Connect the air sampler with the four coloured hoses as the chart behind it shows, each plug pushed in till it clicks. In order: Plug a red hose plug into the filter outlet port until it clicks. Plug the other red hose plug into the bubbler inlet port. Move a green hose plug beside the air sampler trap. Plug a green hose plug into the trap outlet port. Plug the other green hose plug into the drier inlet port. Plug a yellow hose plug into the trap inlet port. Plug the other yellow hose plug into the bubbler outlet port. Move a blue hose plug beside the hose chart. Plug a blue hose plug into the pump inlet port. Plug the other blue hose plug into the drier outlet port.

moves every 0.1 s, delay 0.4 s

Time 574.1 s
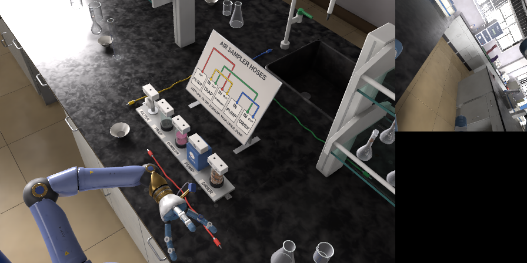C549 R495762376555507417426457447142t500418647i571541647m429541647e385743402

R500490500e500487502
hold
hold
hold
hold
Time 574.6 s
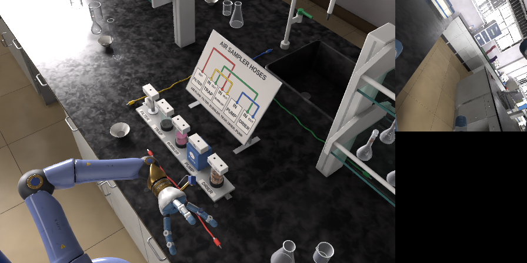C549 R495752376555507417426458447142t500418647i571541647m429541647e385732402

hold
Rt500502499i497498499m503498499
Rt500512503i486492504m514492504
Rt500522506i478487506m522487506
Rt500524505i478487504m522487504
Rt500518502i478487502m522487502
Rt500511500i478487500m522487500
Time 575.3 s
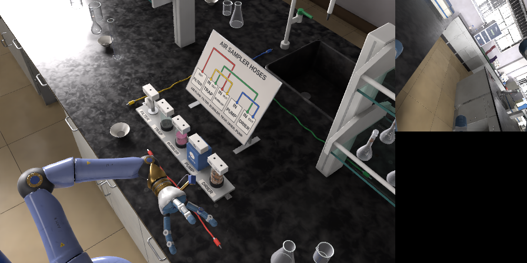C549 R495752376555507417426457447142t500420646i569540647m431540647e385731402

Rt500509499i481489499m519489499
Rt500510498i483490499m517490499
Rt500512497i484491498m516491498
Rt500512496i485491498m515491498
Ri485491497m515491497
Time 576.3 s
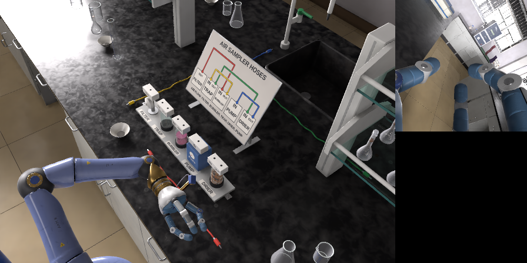C549 R495752376555507417426457448030t500463647i514508649m486508649e385731402

B501512499
B501516498
B500519497
B500522497
B501525497
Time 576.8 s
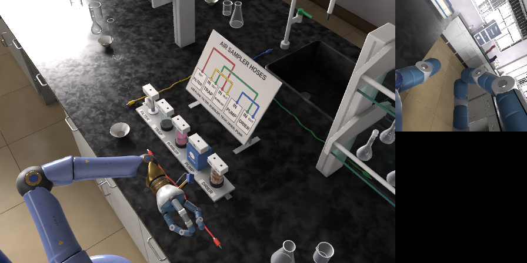C549 R493752378555507417426457448020t500464647i508504647m492504647e384731404

B502528496
B501531496
B501534496
B501537495
B502540495
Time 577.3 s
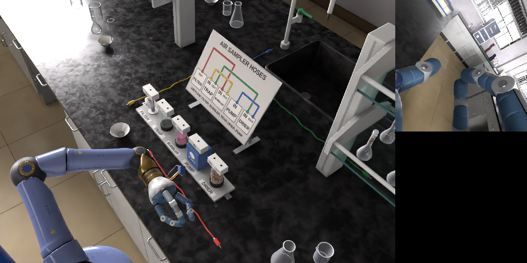C549 R486752386554507416426457448020t500464647i508504647m492504647e377731412

B502542495
B502543494
B501545494
B501547494
B502549494
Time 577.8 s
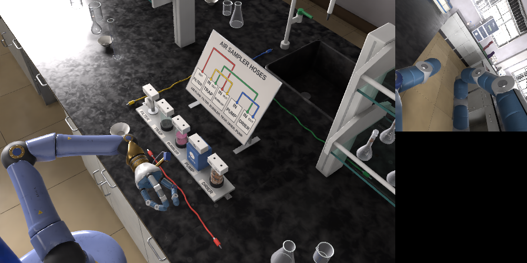C549 R474752400553507415425457450020t500464647i508504647m492504647e366731427

B502550493
B502550493
B502551493
B502552494
R500500500 B502552494
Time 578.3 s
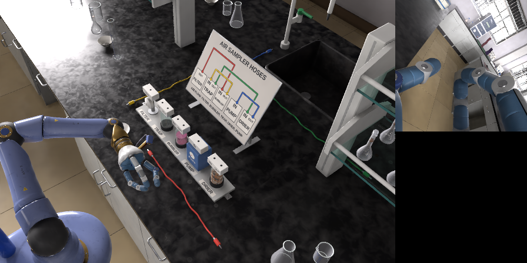C549 R458752417551507414424457452020t500464647i508504647m492504647e351731447

B502551493
B502551493
B502551493
B502551493
B502550494
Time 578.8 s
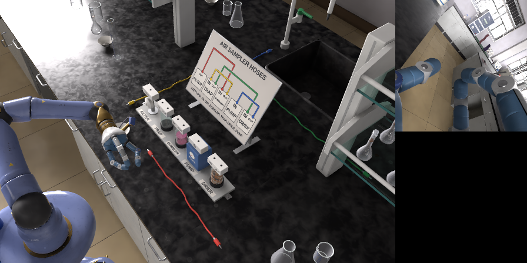C549 R441752437548507413422457454020t500464647i508504647m492504647e335731469

B502548494
B502546494
B501544494
B501543494
B502541495
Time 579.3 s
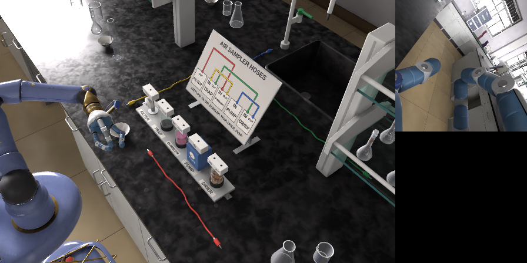C549 R427752454546507412421457455020t500464647i508504647m492504647e320731492

B502539495
B501537495
B501534496
B501530496
B501527496
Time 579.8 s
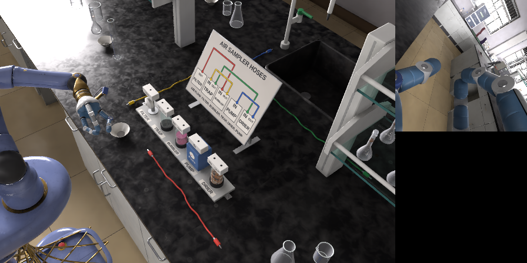C549 R413752474544507411420457457020t500464647i508504647m492504647e308731511

B501524497
B501521497
B501518498
B500515498
B500511499
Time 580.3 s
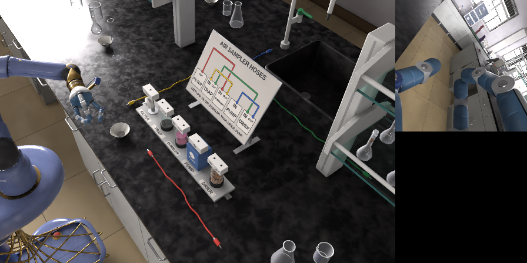C549 R404752485543507410420457458020t500464647i508504647m492504647e299731526

B500508499
hold
hold
hold
hold
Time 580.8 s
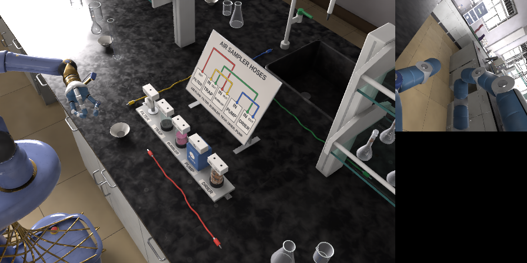C549 R399752492542507410419458459020t500464647i508504647m492504647e294731534

hold
R508505499502501500500e507506506
R517511499506501501500e515512511
R525520501512501503500e521513513
R529527503518500503500e524509512
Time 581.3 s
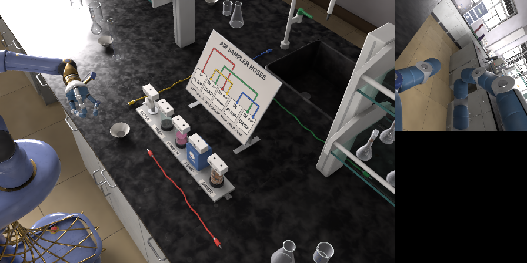C549 R399752493542507410419457459020t500464647i508504647m492504647e294731535

R530530504523499504500e527501509
R529531505526499505500e529482501
R528530505528500506500e532465493
R526529503529500506500
R524528503529501506500
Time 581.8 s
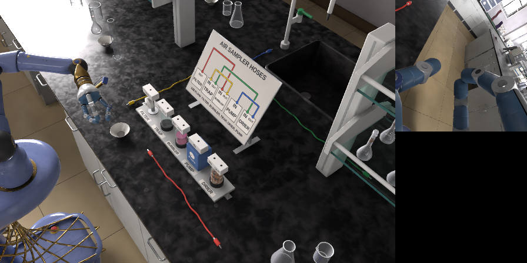C549 R410763493540527412420464453020t500464647i508504647m492504647e303736540

R523527503528502506500
R523528503528502507500
R523529503528502508500
R523530503528503508500
R523532503528503508500
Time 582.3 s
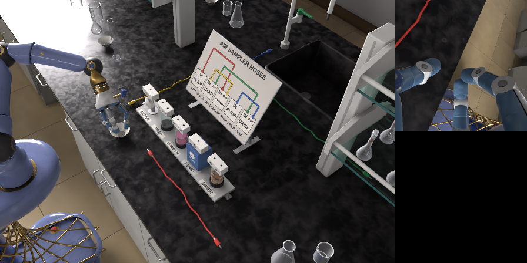C549 R423778496534566433421481441020t500464647i508504647m492504647e321722537

R524536503528503509500
R524538503526504509500
R522539504523503508500
R517539504518502506500
R511532503511501503500
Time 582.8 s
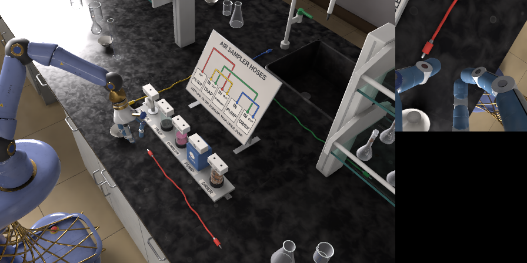C549 R436798499517596477419501442020t500464647i508504647m492504647e347707523

R506522503505501501500
R501512502
hold
hold
hold
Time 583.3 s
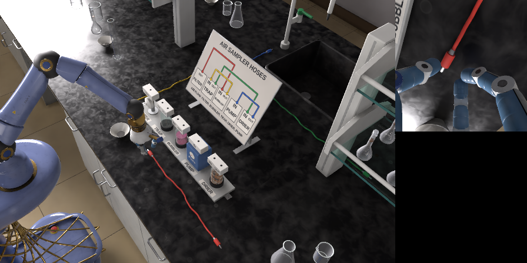C549 R445816501506600505415508447020t500464647i508504647m492504647e373711511

R501507503502499501500
R502515506503498502500
R503518506503498502500
R502517506
R501514504501499500500
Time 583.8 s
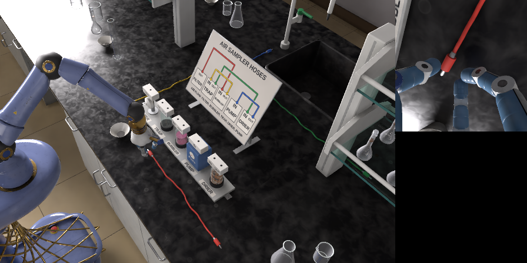C549 R446819502506600507415509448020t500464647i508504647m492504647e375712511

R501510502
R500506500
R500502500
Ri499500500
hold
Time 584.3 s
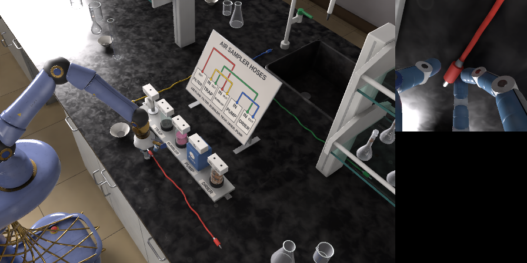C549 R447828505503599511417508446020t500464647i508504647m492504647e380718510

Ri499501501
Ri499501501
R500501500
R500502500
Ri500502501
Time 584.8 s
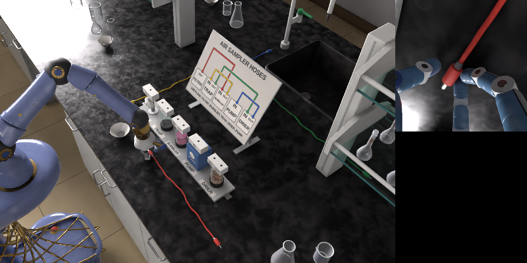C549 R447829505503599511417509446019t500464647i507504646m492504647e380718510

hold
Ri502503501
hold
Rt500513500i503503501
Rt500516502i504503501m501500500
Rt500516501m502500500
Rt500516499m502500500
Rt500520496m502499500
Rt500522494i501500502m502497499
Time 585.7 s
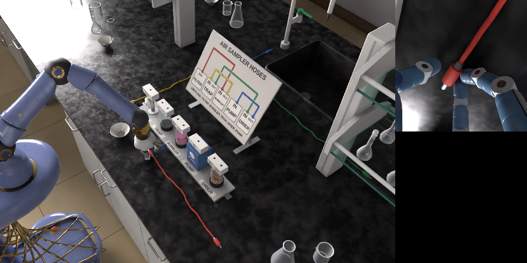C549 R447829505503599511417509446018t500466647i507504646m492504647e380718510

Rt500525491i500496502m501494499
Rt500529485i499491500m500488497
hold
Rt500508493i499490497m500489497
Rt500509492i499486495m500484495
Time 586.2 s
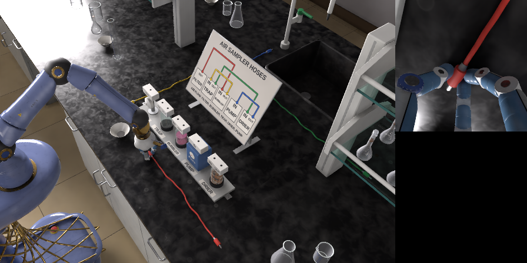C549 R447829505503599512417509446011t500482650i508509647m494509648e380718510

Rt500510491i498482493m500481493
Rt500519487i498481492m502481492
Rt500528485i498481493m502482492
Rt500529486m503484494
hold
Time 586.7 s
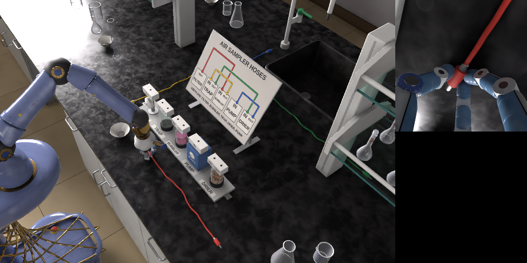C549 R447829505503599511417509446010t500481649i507507647m493507647e380718510

hold
R500499500
R500497500
R500493500
R499490501
R497485503500500497500
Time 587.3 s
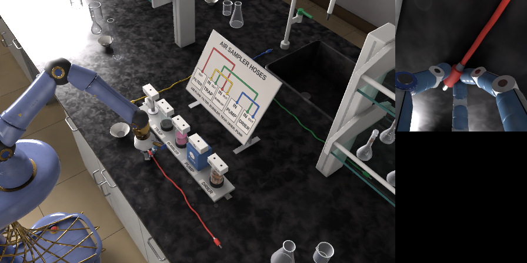C549 R447829505503599511417509446009t500478648i507503645m492503646e381718510

R494479507501500493500
R489470513501499486500
R485464518500498479500
R482461520499496475500
R481461521497494473500
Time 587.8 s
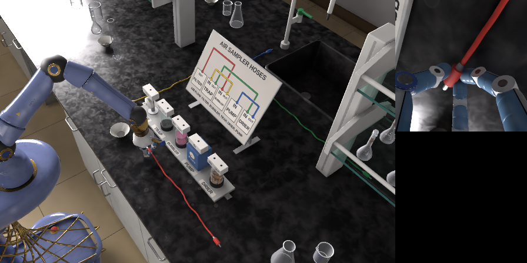C549 R446825506505599511417510446009t500478648i507503646m492503646e378715510

R481464522495492473500
R482467523493491474500
R484468524491490475500
R484469525490490475500
R485471526488490475500
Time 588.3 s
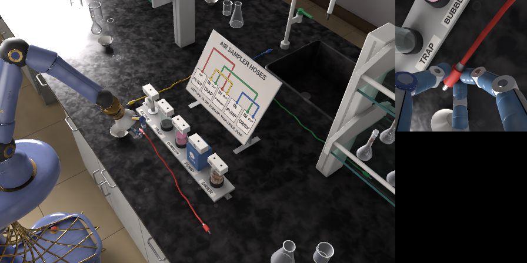C549 R439804516546588512433543439009t500478648i507503646m492503646e353694505

R487473528486491476500
R490474532485492476500e479507519
R492476534484492477500e480512525
R497480537482493478500e480520535
R502483541481495478500
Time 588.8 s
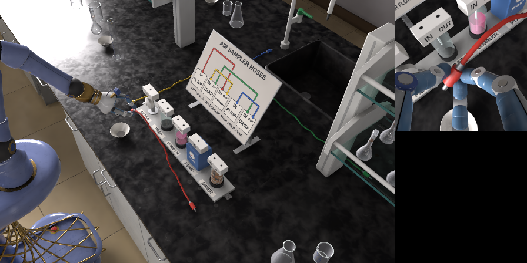C549 R431786529579560510470553421009t500478648i507503646m492503646e335686498

R510488545480496478500
R517495546480497479500
R523505541481498482500
R526513534484499486500
R525516522489499490500
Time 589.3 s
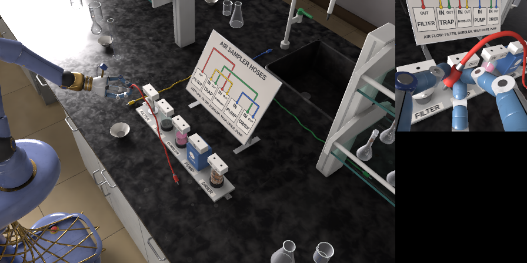C549 R430774548596527506498530405009t500478648i507503646m492503646e324694513

R521517513494499494500
R517515506497499497500
R515513503
R509508502
R503504501
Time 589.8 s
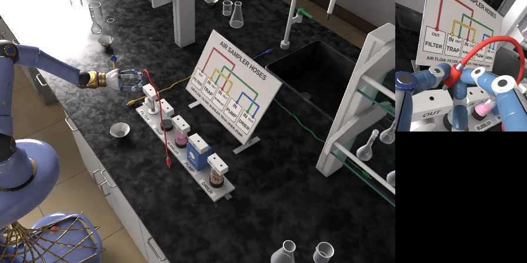C549 R442778565600503504504502400009t500478648i507503646m492503646e326718535

hold
hold
hold
hold
hold
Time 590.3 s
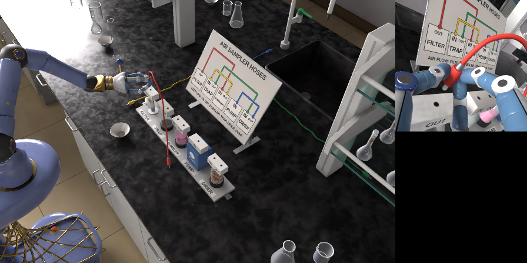C549 R447782567600501504504500400009t500478648i507503646m492503646e330725539

hold
hold
hold
hold
hold
hold
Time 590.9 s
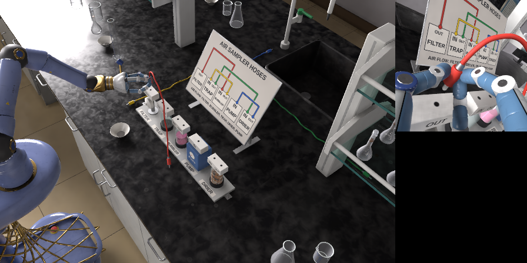C549 R447782567600502504504500400009t500478648i507503646m492503646e330725539

R497506500499500502500e496502501
R495513500497500505500
R497514500497500504500
R501511499499500502500
R503508499500500502500
R503505499
R502503499500500502500
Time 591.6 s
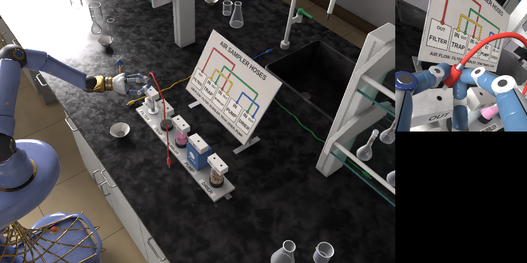C549 R446785567600505504505498400009t500478648i507503646m492503646e329726539

R501503500499500504500
R502503500499500506500
R502502500500500506500i500501501m501502501
R502503500500500505500i499502502m500503502
Ri499502502m501503502
